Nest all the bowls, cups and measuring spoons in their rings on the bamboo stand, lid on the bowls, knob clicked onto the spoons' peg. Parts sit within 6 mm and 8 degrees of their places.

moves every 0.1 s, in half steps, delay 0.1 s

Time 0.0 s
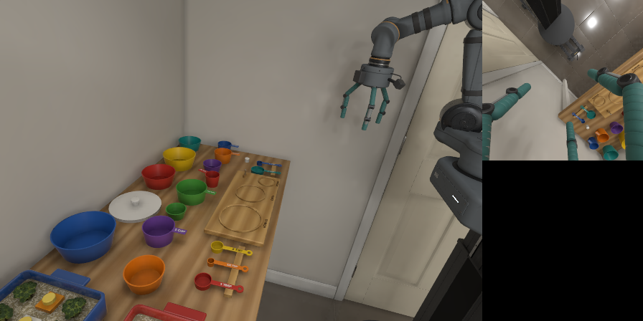C527 R617575489500600501476501403128e665482460

hold
B504500500
B513500500
B526500500
B538500500
B548500500
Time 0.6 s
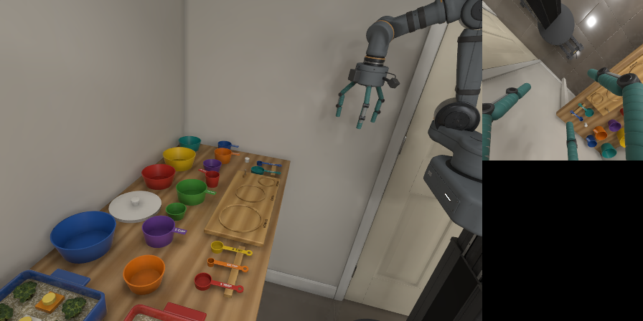C527 R608575492499600501476501403128e655482462

B556500500
B561500500
B563500500
B562500501
B558500501
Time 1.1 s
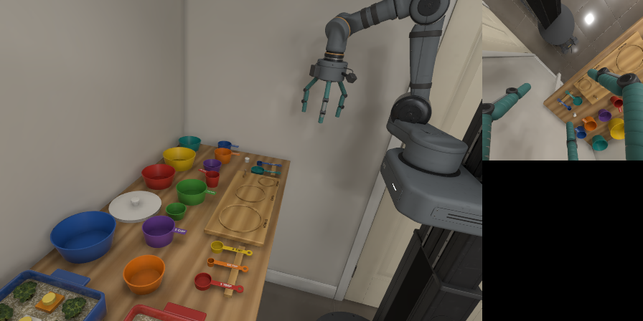C527 R575575500500600501476501403128e623482470

B551500500
B542500500
B532500500
B519500500
hold
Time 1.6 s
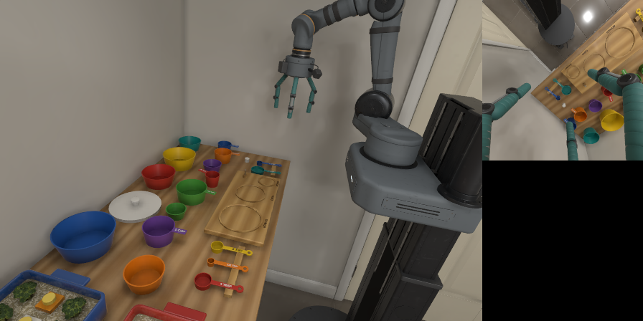C527 R554575505500600501476501403128e602482475

hold
hold
hold
hold
hold
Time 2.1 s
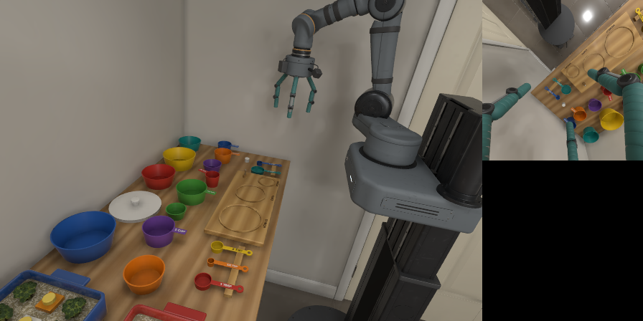C527 R555575505500600501476501403128e603482475

hold
R499500498500500500460
R486502487500502500460
R466504474501504502460
R445508455501508502460
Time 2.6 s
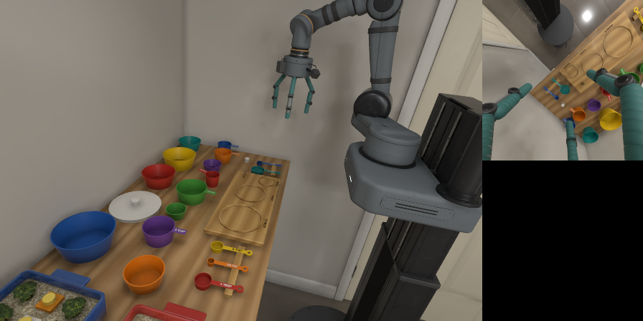C527 R552575502499600501475501403117e601482475

R428512438499512502460
R415518427499516504460
R410522425499520504460
R410524425497522505460
R410524425498522507460
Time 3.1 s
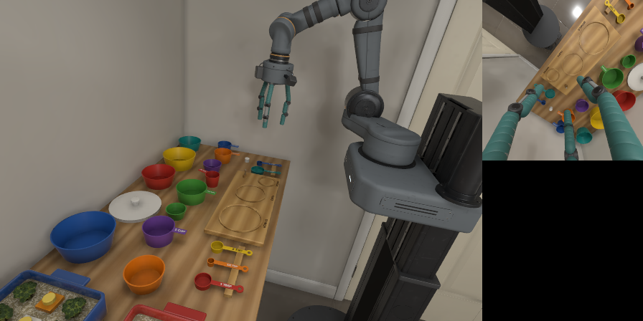C527 R529580483497600500459499409072e584484471

R412526424498524507460
R410526425496526509500
R410528427496526509500
R410528427496526509500
R410528427496528507500
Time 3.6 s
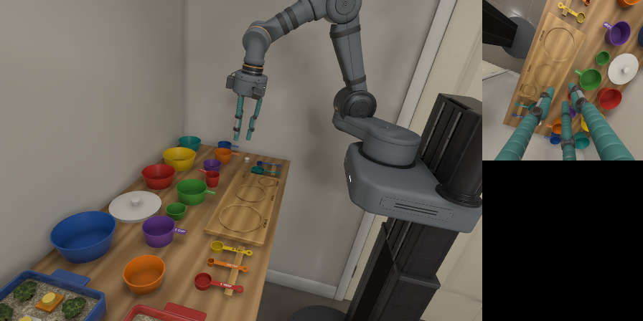C527 R504588463491600499439494421032e564488463

R408530427496530507500
R408530427494530510500e431534465
R410530427494528510500e434538462
R413530428494528510500
R408532427494528510500
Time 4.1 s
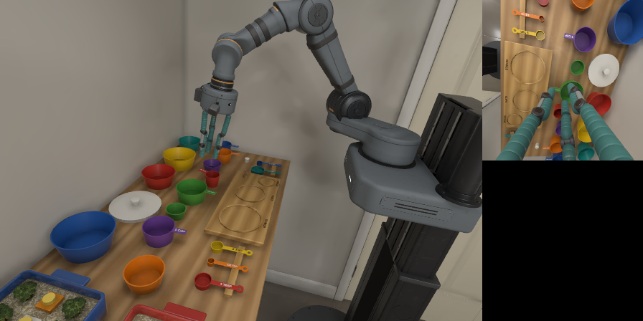C527 R480596442484599498420486441032e544497452

R406534426494528508500
R408536427494528508500
R409536431494526508500
R409536431494524508500
R409540431494524508500
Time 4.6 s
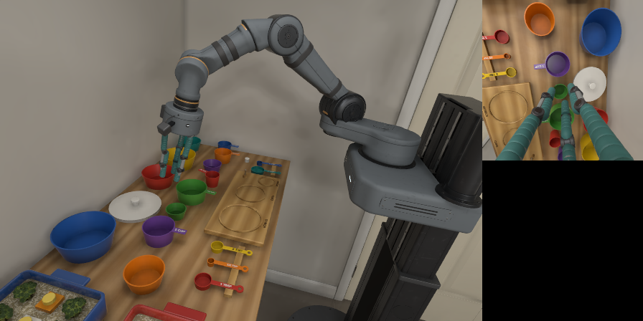C527 R456606422479598497409479464032e524511437

R411546430494522508500
R412552434494520508500
R416556440494518508500
R429558452496514507500
R446558467498510507500
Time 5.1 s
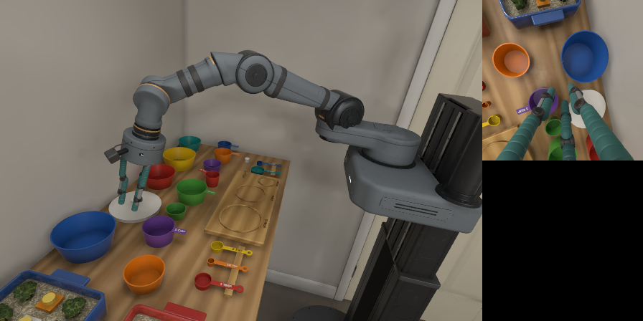C527 R434620404475597496405474481032e508534421

R467548484497508505500
R482536496
R490518503499502504500
hold
hold
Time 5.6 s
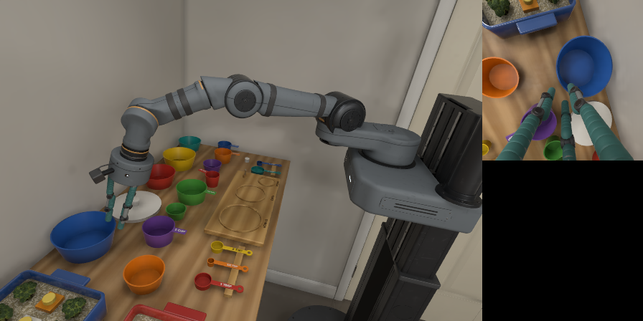C527 R429628402472596496405472486032e506543418

hold
hold
R493512506
R489524507
R489530505
R490526501
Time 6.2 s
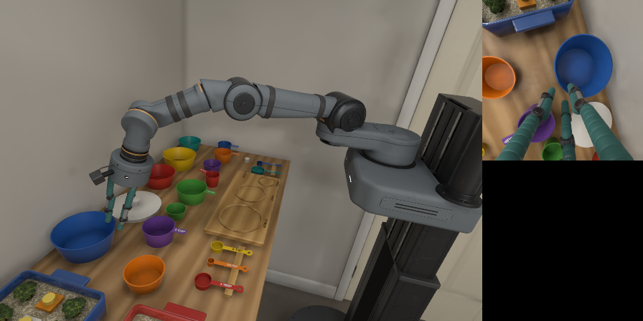C527 R428632403472596496405472486032e504547418

R492520500
R494516500500500500468
R496510501
R498506499
R498502501
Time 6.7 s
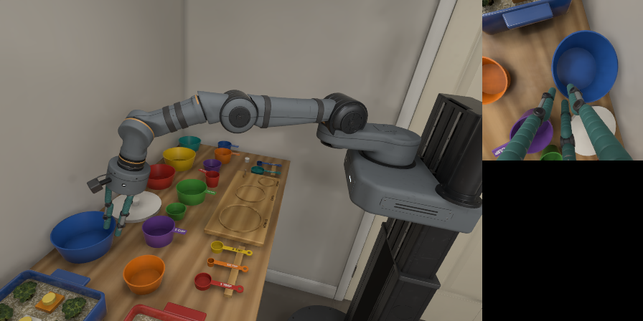C527 R426636403472596496405472486022e504553416

hold
hold
hold
hold
R500480500
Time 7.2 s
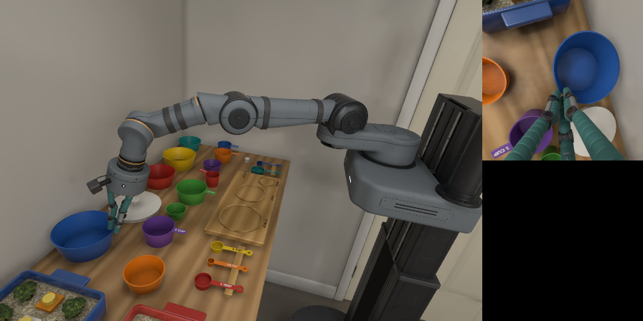C527 R426636403472596496405472486007e504553416

R502458501
R515438509
R533430516e524416535
R562436529e544400550
R585452542
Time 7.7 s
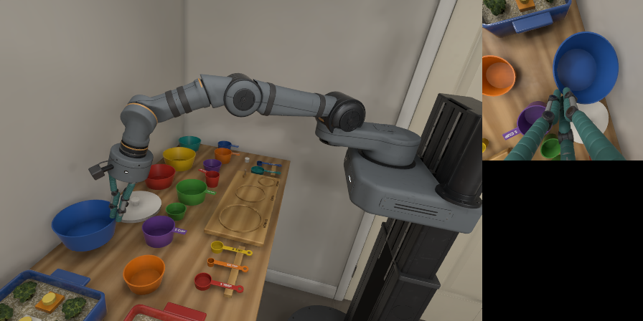C527 R431623405472596496405471485007e509534423

R602466548
R608476548
R610486549
R609492552
R609496552
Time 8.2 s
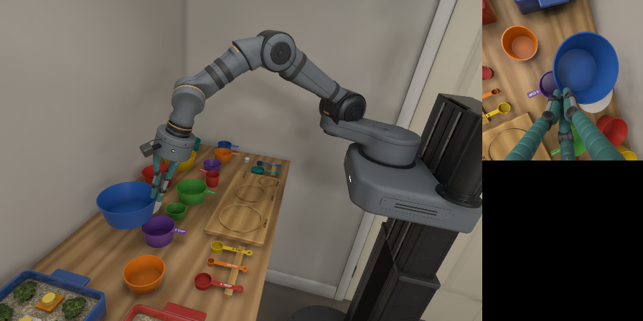C527 R459616418471596495406471485007e530512438

R610498549
R610500548501500496500
R610502548
R608506548
R610508548
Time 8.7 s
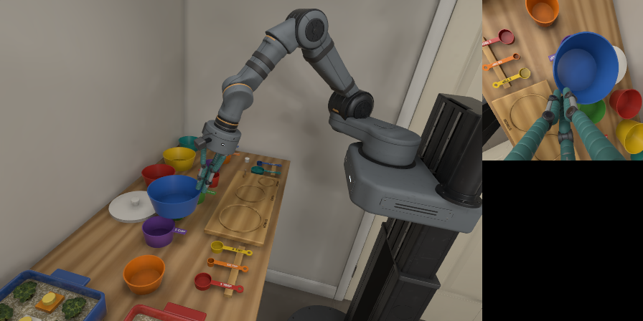C527 R489616431472596495405472485007e549501448

R611514545
R608518540
R595524531
R581530518
R558530507
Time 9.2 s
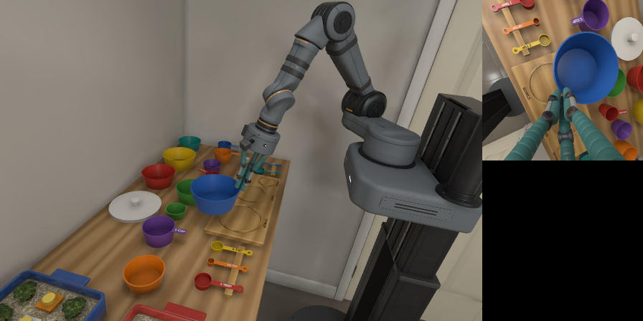C527 R517621441473596496405472485007e566499453

R535522499
R516512498
hold
R498500501
hold
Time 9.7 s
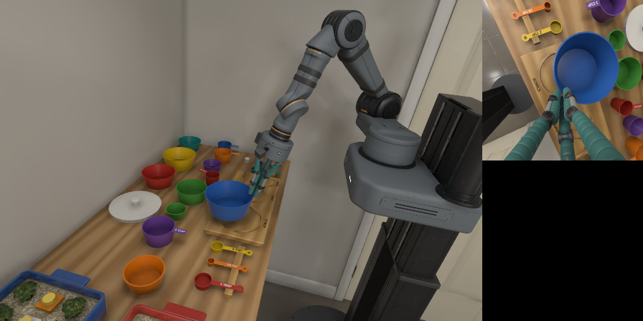C527 R523625441474596495405473485007e569502453

hold
hold
hold
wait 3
R500498500501502502500
Re495496497
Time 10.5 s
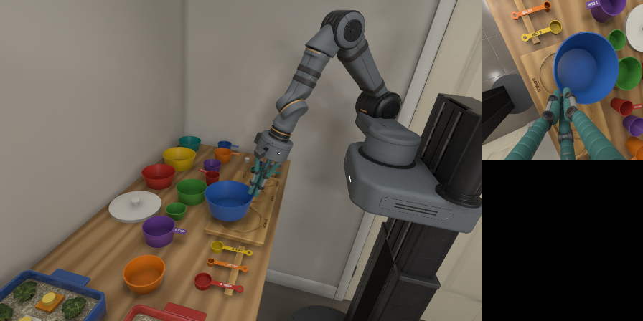C527 R523625441473596496405473486007e570502453

R500498500
hold
R506500498
R521502494
R535504491
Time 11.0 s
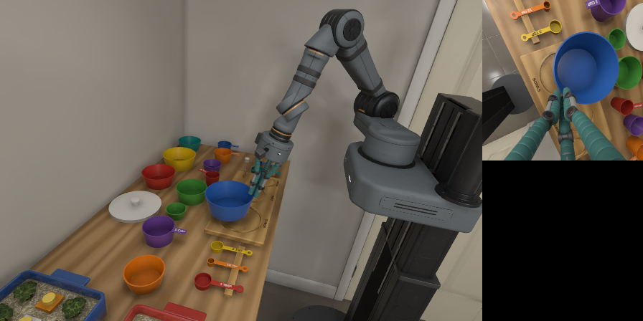C527 R525626441473596496405473486007e570502452

R544508488499498504500
R543512489
R532516489
R517516493
R504516499
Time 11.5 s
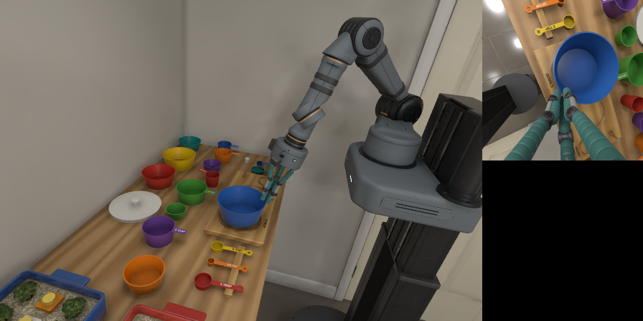C527 R534629438472596496405471485007e581506448

R500512500
hold
hold
hold
hold
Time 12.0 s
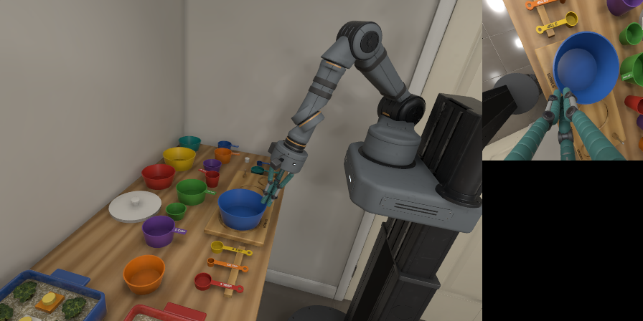C527 R534631438472596495405472485007e580507448

hold
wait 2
R500498500501500502515
hold
R502498499
hold
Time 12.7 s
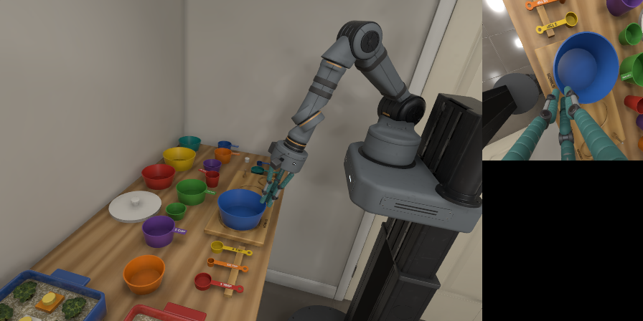C527 R534631438472596495405472485022e580507448

R500500500
hold
R500500500
hold
hold
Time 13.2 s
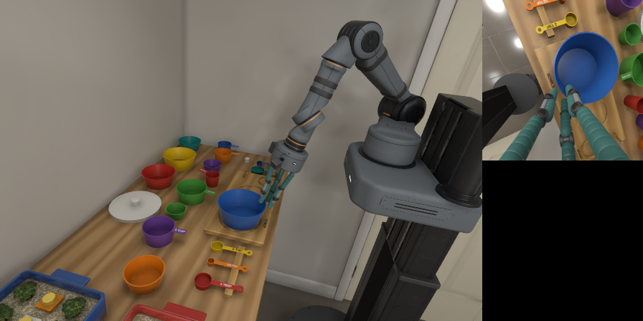C527 R534631438472596495405471485022e580507448

R502480501
R502460506500502500510
R489452521499504498500
R473454540501508498500
R454464554501510498500
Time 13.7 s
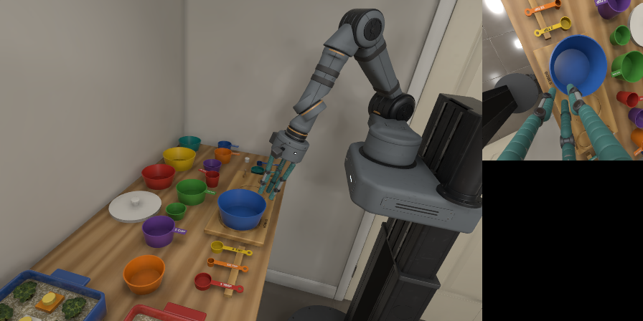C527 R532621443472596496405472488032e578497454

R446476560499512498500
R444484562499514498500e443480536
R447488559501514498500
R451492556501512498500e454492522
R450492555501512498500e456494520
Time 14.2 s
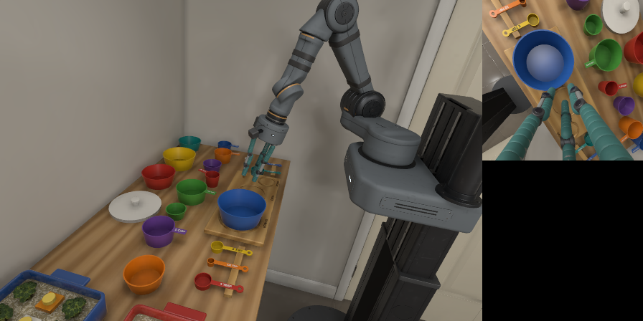C527 R518617458474596498404474499032e563492462

R444492562502516499500e461502523
R434492571502518499500
R429494583500522500500
R423498591500524500500
R417502592502524499500
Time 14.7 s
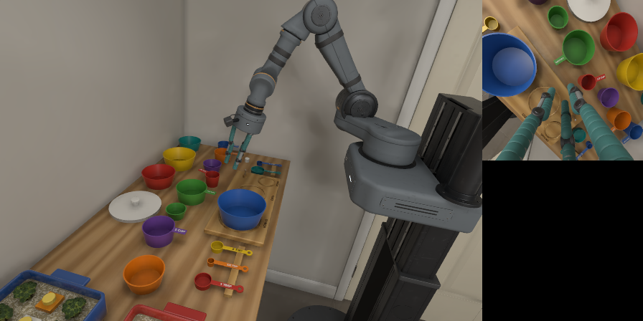C527 R501615478476597503405475517032e553496471

R414504591504524499500
R414508591502526499500
R415512593502526499500
R417516592504522501500
R416524590505520503500
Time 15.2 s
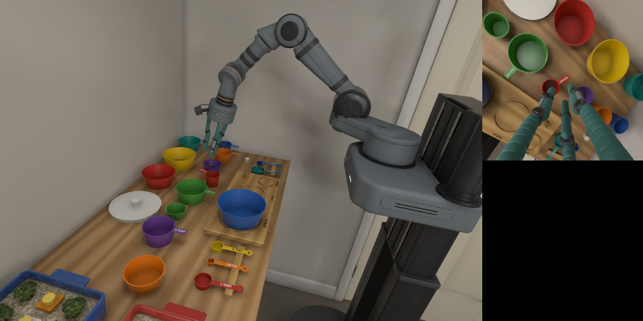C527 R478618503479597508410478538032e537509481

R423536583503518503500
R435548567502516501500
R453552548504512501500
R474546526
R489532511503504503500
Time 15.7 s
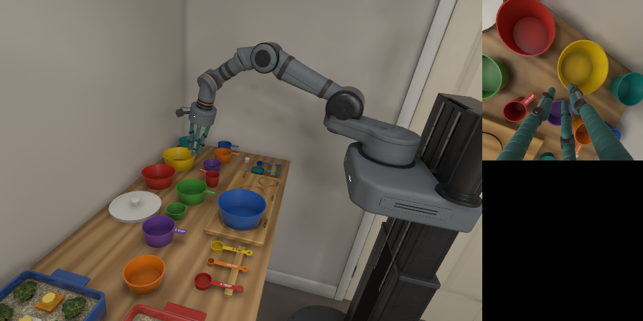C527 R464629518481597512416478549032e525529487

R497514503
hold
hold
hold
hold
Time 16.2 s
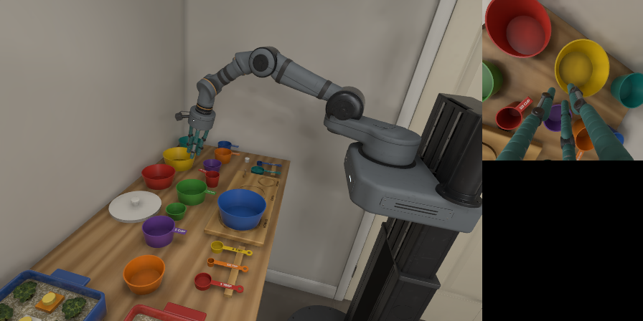C527 R463631518479597513417476549032e524530487

hold
R499516504
R498530507
R495532505
R495524503500500500468
R499514502
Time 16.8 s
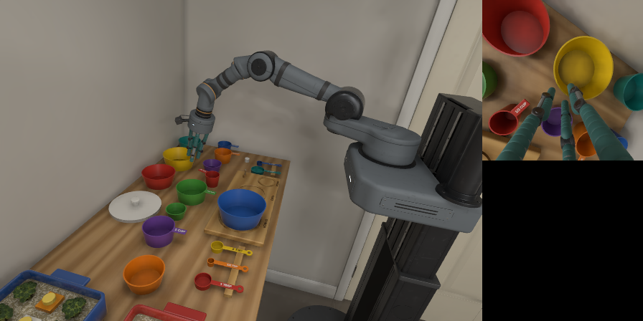C527 R462637520480597512416476549032e523535488

R499504502
hold
R500502500
hold
hold
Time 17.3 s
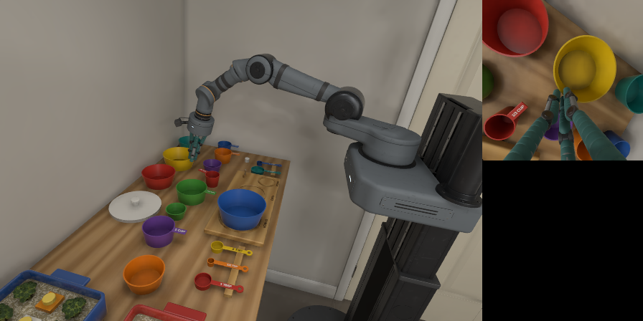C527 R462638520480597513416476549008e523536488

hold
R500482500
R501458498
R504426493
R513406480
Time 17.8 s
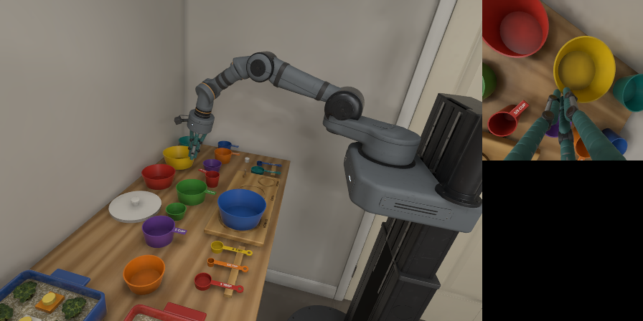C527 R462632519480597512416476550008e524530487

R529404459499500498500
R546416438e545414467
R558434421499500496500
R568452412
R570470405497500497500
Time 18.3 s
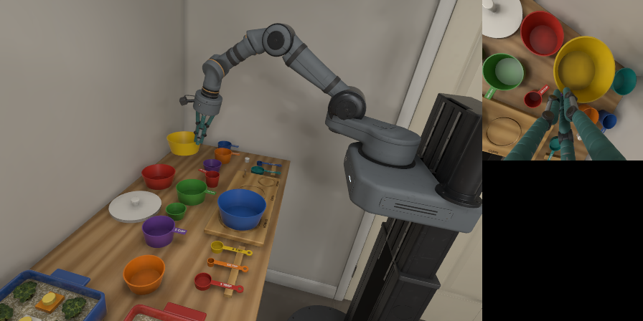C527 R473610505480597512416477550008e537506477

R571482402497500495500
R573488400
R573492400498500494500
R573496400498500494500
R573498400497500495500
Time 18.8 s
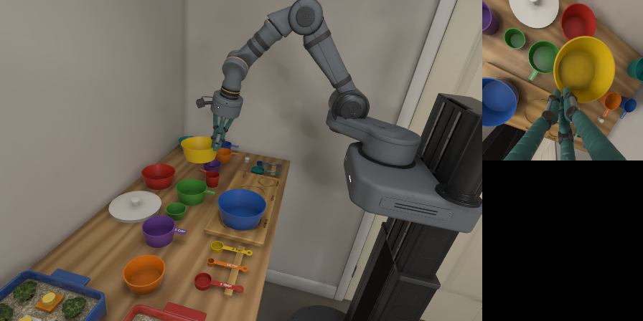C527 R492606478483598511416480550008e549493463

R573502400
R573504402497500497500
R573506402498500494500
R573506400
R573508400499500496500e530496459
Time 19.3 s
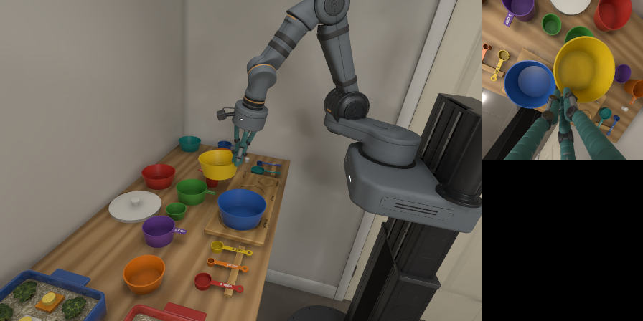C527 R512607451486599510415483550008e558487450

R572512404497500497500e531504467
R565514417e522508467
R554516430e517512471
R536520449e510512475
R521520470
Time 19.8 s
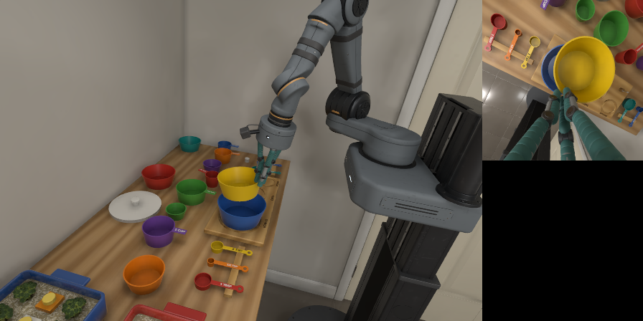C527 R528610429487599509415484550008e564489441

R509512487
R503502495499500498500e504508499
hold
hold
R498500501
